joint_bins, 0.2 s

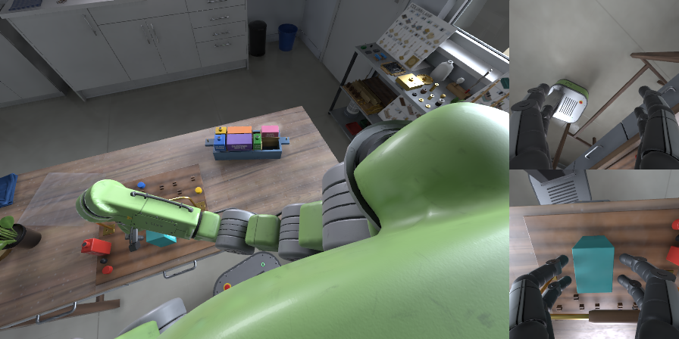R joints -51 16 30 69 117 151 91, 388 179 122, 0 0 -100, 22 98 0, 75, tips 18 -45 147, 18 45 146, -18 45 147, -18 -45 147. L joints 93 -21 75 55 126 141 -120, 63 598 124, 0 0 -100, 89 45 0, 126, tips 18 74 147, 18 -74 147, -18 -74 147, -18 74 147. Torso joints 809. Base. Head -30 60. Camera 89 -30 779, 43 -25 -87, -50 -87 0

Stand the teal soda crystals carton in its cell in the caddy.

128 128 128 128 128 128 128 115 128 135 128 128 121 128 128 121 128 128 135 128 128 128 128 128 128 128 128 255 128 128 128 128 128 128 128 128 128 128 128 128 128 128 128 128 128 128
